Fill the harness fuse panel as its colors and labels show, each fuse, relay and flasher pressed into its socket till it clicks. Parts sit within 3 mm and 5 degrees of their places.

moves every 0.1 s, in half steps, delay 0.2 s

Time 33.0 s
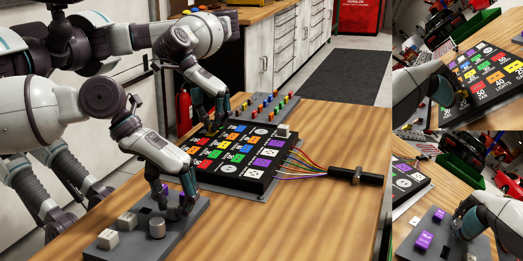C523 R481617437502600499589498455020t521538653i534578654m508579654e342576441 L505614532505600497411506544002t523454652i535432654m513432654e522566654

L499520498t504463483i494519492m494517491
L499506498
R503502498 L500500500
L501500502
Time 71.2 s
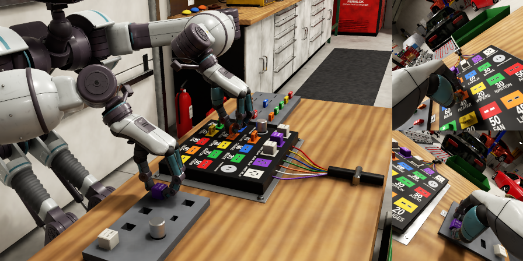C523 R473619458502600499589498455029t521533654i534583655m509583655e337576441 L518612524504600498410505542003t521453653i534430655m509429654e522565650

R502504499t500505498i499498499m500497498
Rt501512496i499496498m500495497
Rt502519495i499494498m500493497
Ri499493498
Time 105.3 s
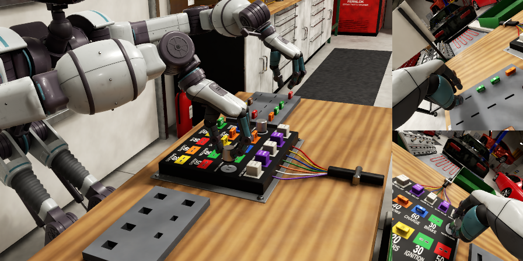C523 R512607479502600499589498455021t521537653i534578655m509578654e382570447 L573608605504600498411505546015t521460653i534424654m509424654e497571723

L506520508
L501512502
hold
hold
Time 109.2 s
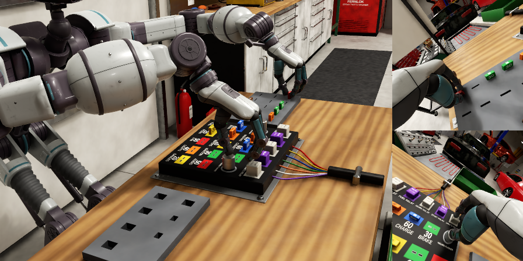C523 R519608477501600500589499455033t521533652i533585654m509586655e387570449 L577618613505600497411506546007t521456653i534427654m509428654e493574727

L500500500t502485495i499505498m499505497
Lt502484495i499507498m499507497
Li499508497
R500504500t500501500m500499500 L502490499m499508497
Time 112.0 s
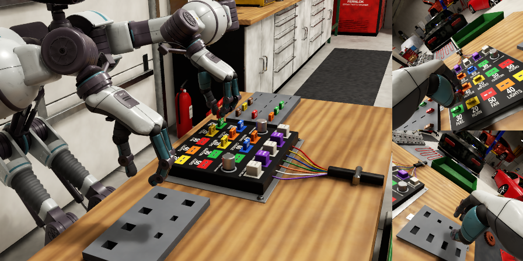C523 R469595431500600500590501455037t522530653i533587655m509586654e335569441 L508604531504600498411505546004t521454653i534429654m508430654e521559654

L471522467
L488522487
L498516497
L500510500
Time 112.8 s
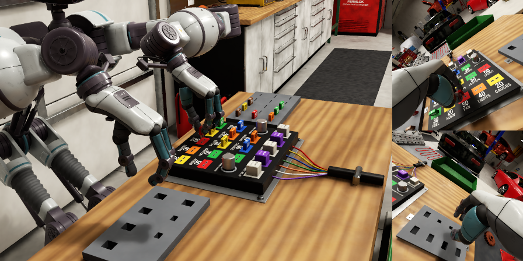C523 R469595431500600500589500455037t522530653i533587655m509586654e335569441 L497609518504600497411505546004t521454653i534429654m508430654e521560638

hold
L502506499
L502512499500498500500
L501516502
L500514500
L500512500
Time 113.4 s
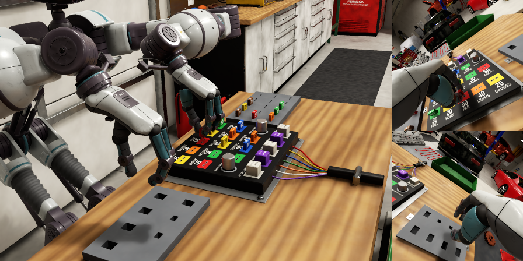C523 R469595431500600500589500455037t522530653i533587655m509586654e334569441 L497611518504600497411505545004t521454653i534429654m508430654e521561637

L500512500
hold
hold
hold
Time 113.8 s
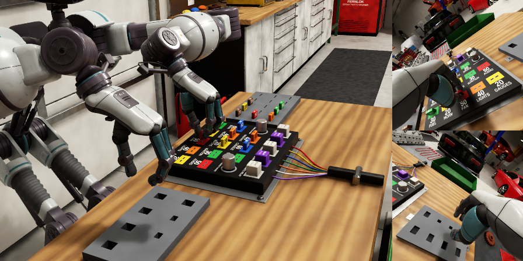C523 R469595431500600500589500455037t522530653i533587655m509586654e335569441 L497613518505600497411505545004t521454653i534429654m508430654e521562637

L500510500t502476491i498511496m500512494
L500518500t504464483i497517493m499518490e500500500
L500528500t505463483
L500530500i496517493
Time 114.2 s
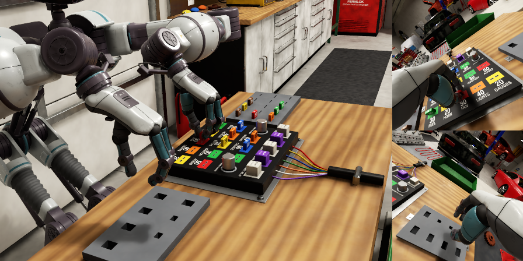C523 R469595431500600500589500455037t522530653i533587655m509586654e335569441 L498613518505600497411505545003t521453653i534430654m509430654e521563637

L500534500
L500526500t506463482
L501516502
L503502500
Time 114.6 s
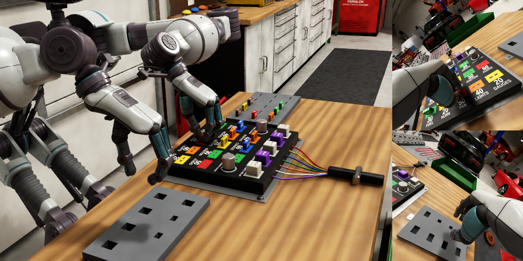C523 R469594432500600500589500455037t522530653i533587655m509586654e335569441 L497615518505600497411506545002t520453652i532430654m509430654e521563637

L502500499
hold
hold
hold
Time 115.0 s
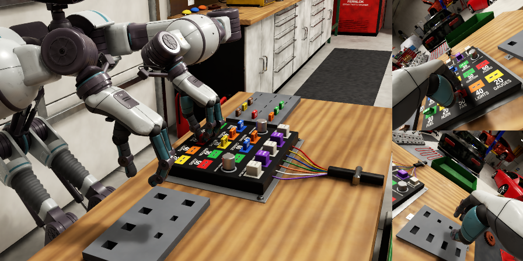C523 R469595431500600500589500455037t522530653i533587655m509586654e334569441 L497615518504600497411505545002t520453652i532430654m510430654e521563637

hold
L501498502t503481493i499509497m499509496
Lt500499500i500501500m500501500
L500496500t500501500i500499500m500499500
L500492500
L504476505t500500499i500499499m500499499
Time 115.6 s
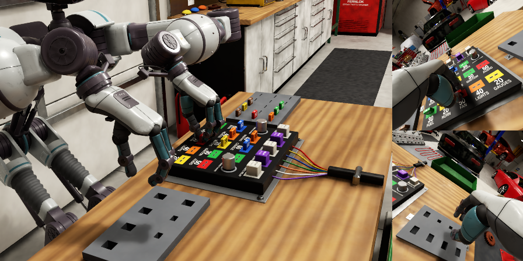C523 R469595431500600500589500455037t522530653i533587655m509586654e334569441 L497615518504600497411505545005t521454653i533429654m510429654e521563637

L511462512
L533458535t500502500i500497500m500497500e500478547
L558468562t500504500e501484582
L578480582t500504501e500496607
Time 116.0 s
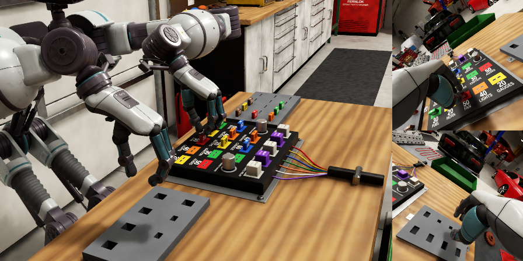C523 R469595431500600500589500455037t522530653i533587655m509586654e335569441 L499610520504600497411505545007t521455652i533428653m510428654e521562639

L583494588i501499501e497508617
L585500589e492516613
L584498587500502500500t501501500m499499500e486516612
L583500588e481514609
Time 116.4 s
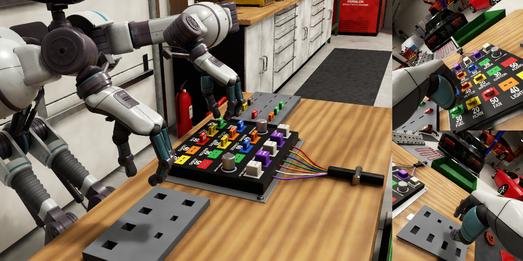C523 R469595432500600500590500455037t522530653i533587655m509586654e335569441 L514606536504600497411505545014t520459653i533425654m510425654e521561658

L583500588e477516604
L583500588e474514599
L583502588e472518593
L584498587e468510588
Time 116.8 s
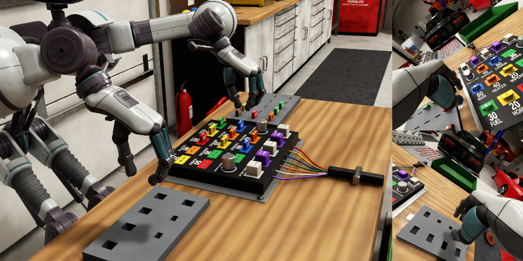C523 R469595431500600500589500455037t522530653i533587655m509586654e334569441 L531606553504600497411505546015t521460653i534425655m509424654e517563681

L583502588e468516581
L584500587e468514574
L581506587500500500500e467514569
L578510579e468508561
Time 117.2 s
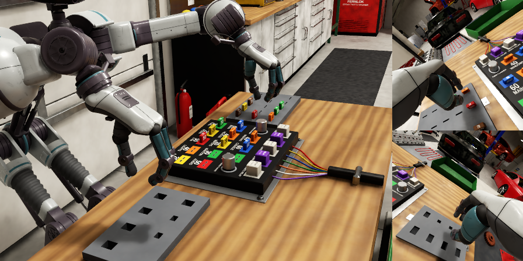C523 R469595431500600500590500455037t522530653i533587655m509586654e334569441 L549606571504600498411505546015t521460653i534425655m509424654e511566699

L566520568
L542530546
L521532522
L506522505
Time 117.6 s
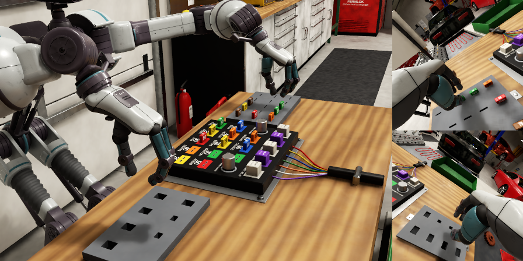C523 R469594432500600500589500455037t522530653i533587655m509586654e334569441 L563609586504600497411505546015t521460653i534425655m509424654e505569711

L502512499
hold
hold
L498502501
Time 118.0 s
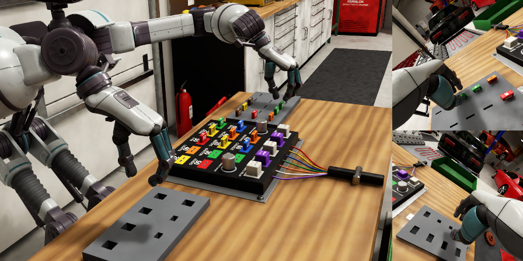C523 R469595431500600500589500455037t522530653i533587655m509586654e334569441 L565613588505600497411505546015t521460653i534425655m509424654e504571713

hold
hold
hold
L502512499
L502524499
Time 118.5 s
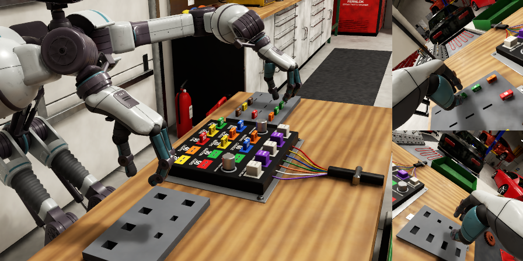C523 R469595431500600500589500455037t522530653i533587655m509586654e334569441 L565613588505600497411505546015t521460653i534425655m509424654e504571713

L500530500
L500522500t500499500i500502500m500501500
L500514500t500496500i500505500m500504500
L500508500i500506500
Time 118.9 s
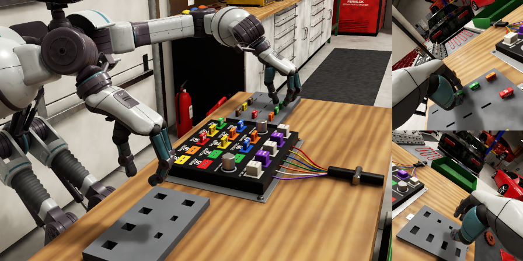C523 R469595431500600500589500455037t522530653i533587655m509586654e334569441 L565618588504600498411505546015t521460653i534425655m509424654e504572713

L500504500t500496500i500506500m500504500
L500498500t500496500i500506499m500504500
L500482500t500501500i500501499m500504500
L498460497t500497499i499503499m500501499
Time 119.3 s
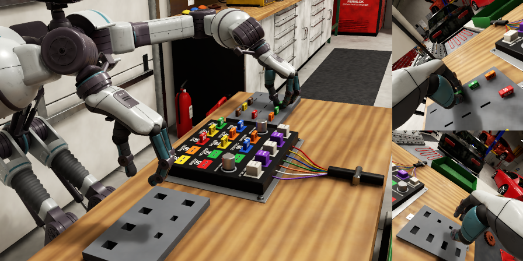C523 R469595431500600500589500455037t522530653i533587655m509586654e334569441 L565619588505600497411505546007t521457653i534430655m509428654e504573713

L493434483t501490497i499505498m500502498e508474487
L485418466t502483495i498508498m500504497
L471428437t502483494i498508497m500506497
L460452413t502484495i498509497m499507497
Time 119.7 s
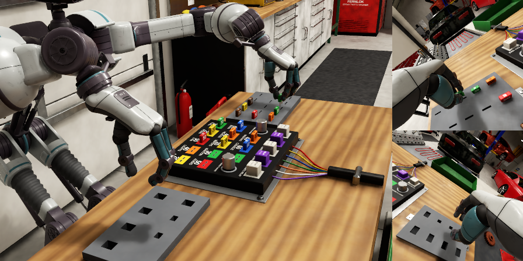C523 R469595432500600500589500455037t522530653i533587655m509586654e334569441 L564610586505600497411505546005t521456653i534432655m509429654e504571712

L454478397e540478416
L451492394e538480410
L450500395e535486409
L451498394e531486405
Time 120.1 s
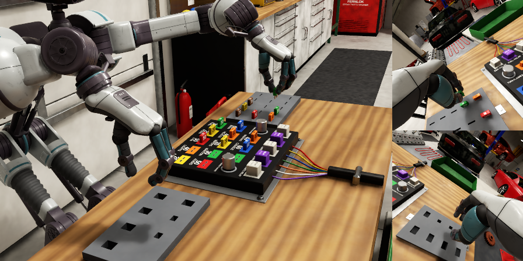C523 R469595431500600500589500455037t522530653i533587655m509586654e334569441 L556601569504600497411505546004t521455653i534432655m509429654e511566699

L451500394e527484403
L450498392e524486398
L449504394e520490393
L451502394e515490396
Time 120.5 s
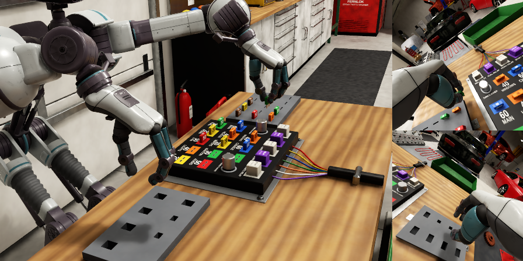C523 R469594431500600500589500455037t522530653i533587655m509586654e334569441 L546600547504600497411505546004t521455653i534432655m508429654e517562680

L451498394499500498500e510486396
L450502395e506492394
L450500395e501492390
L451500394e495490389
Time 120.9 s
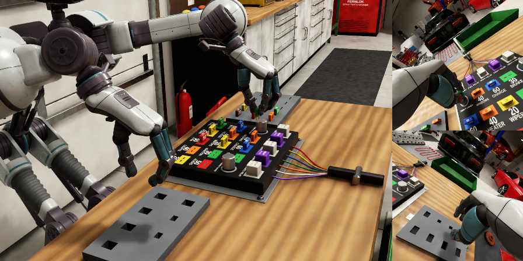C523 R469595431500600500589500455037t522530653i533587655m509586654e335569441 L535601526504600497411505546004t521455653i534432655m508429654e521560658

L450500392e489490388
L451506397e486494394
L457518408e484502405
L464530425
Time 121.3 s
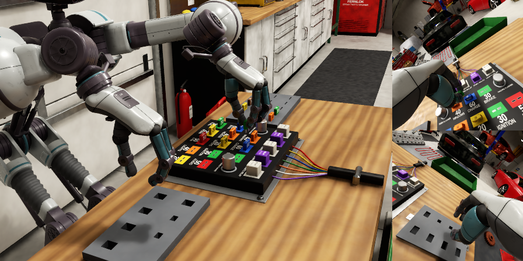C523 R469595431500600500589500455037t522530653i533587655m509586654e335569441 L525601504504600498411505546004t521455653i534432655m508429654e520558635

L478530454499500498500
L490530480
L499520496
L500512500
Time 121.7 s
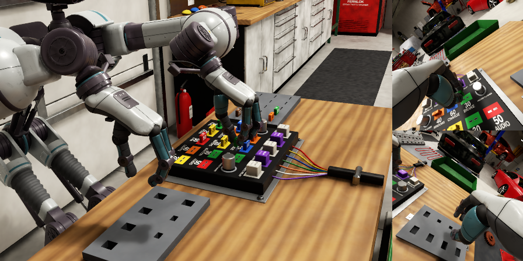C523 R469595431500600500589500455037t522530653i533587655m509586654e335569441 L519607491505600498411505546004t521455653i534432655m508429654e517559619

hold
hold
hold
hold
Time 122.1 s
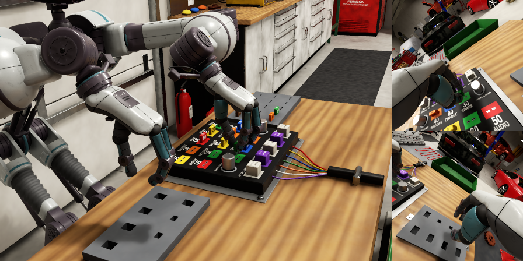C523 R469595431500600500589500455037t522530653i533587655m509586654e335569441 L519609490505600497411506546004t521455653i534432655m508429654e517561618

hold
L500508500500496500500
L502514499500494500500
L500518497
L500514497
L500514500
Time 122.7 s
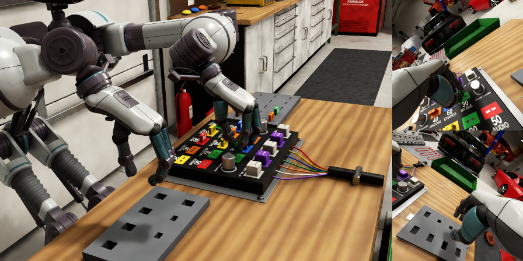C523 R469595431500600500589500455037t522530653i533587655m509586654e335569441 L519610490505600497410506544004t521455653i534432655m508429654e517562618

L500512500
hold
L500510500
hold
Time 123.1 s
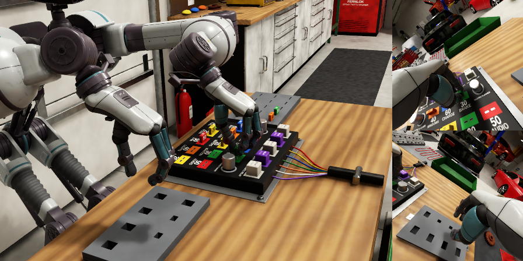C523 R469594431500600500589500455037t522530653i533587655m509586654e335569441 L519612490505600497410506543004t521455653i534432655m508429654e517563618

hold
hold
L500510500t503475490i497515494m500510495e499494498
L500518500t505463483i496521491m499516492
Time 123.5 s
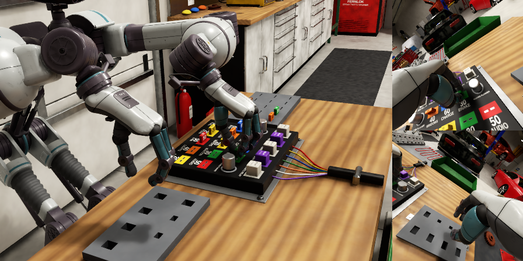C523 R469595431500600500589500455037t522530653i533587655m509586654e335569441 L519613490505600497410506543004t521455653i534431655m508430654e517564618

L500524500t505463482
L501532502m498516492
L502532499
L502528499i491518492m499517492
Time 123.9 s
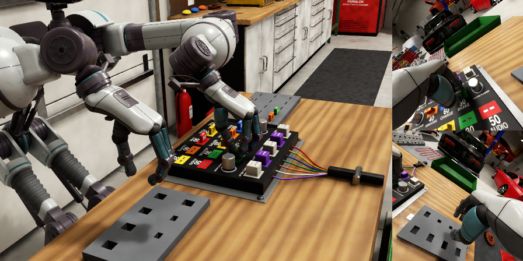C523 R469594432500600500590500455037t522530653i533587655m509586654e335569441 L519614490505600497410506543001t522454652i537433654m509430653e517563618

L503516500
L506502501
L508498504i495522490
hold
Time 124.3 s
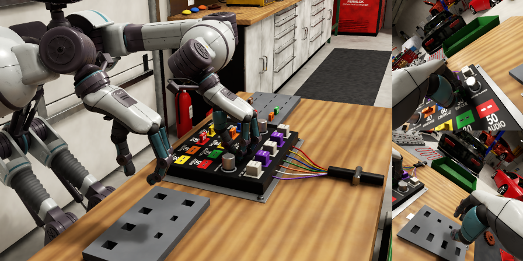C523 R469594431500600500589500455037t522530653i533587655m509586654e334569441 L518616489505600497410506544001t517451651i534431655m509429654e517565617

hold
hold
hold
L505496504t503482493i500511496m499510495
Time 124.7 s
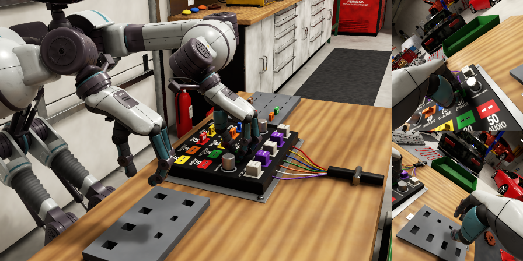C523 R469595431500600500589500455037t522530653i533587655m509586654e334569441 L518615490505600497410506544001t519452651i531432655m510429654e517564617

Lt500499500i500501500m500501500
L504494502t500501500i499500500m500499500
L502490503i499500500
L504476505t499499499i499500499m500499499
L507460512t500499499i500500499m500498500e501474514
L519454543t500502499i499496499m500495500e508474544
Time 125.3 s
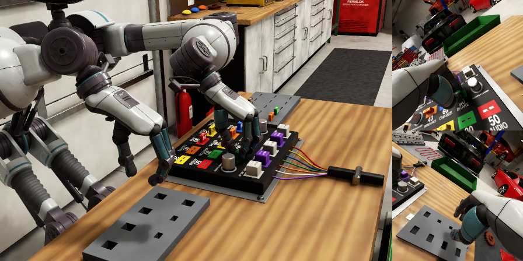C523 R469595431500600500590500455037t522530653i533587655m509586654e335569441 L519615490505600497410506543006t519456652i531429656m510428655e517564618

L533460575t500503500i500495500m500496500e515484578
L547478600t501504501i501495500m499498500e518492601
L550490608i502497500
L551498609501502502500t502502501i502499500
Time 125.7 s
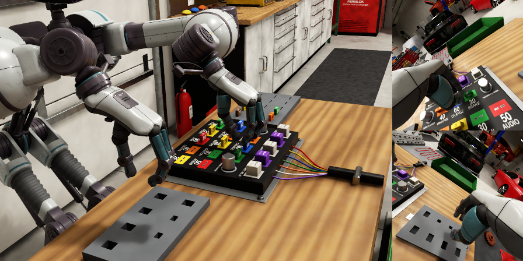C523 R469595431500600500589500455037t522530653i533587655m509586654e334569441 L522607498506600497410506543011t519457651i530427655m510424654e519560626

L550502608i502500500e507512617
L550500608t501501501e500506614
L550498608e494504614
L549500610e489510610
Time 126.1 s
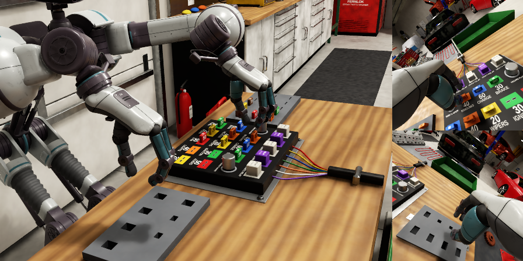C523 R469595431500600500589500455037t522530653i533587655m509586654e334569441 L532606520505600497411506544015t521459653i533424655m509424654e521561649

L551502609501502502500e484514614
L551500609e479512610
L550502608e475514608
L550500608500500500500e470514604
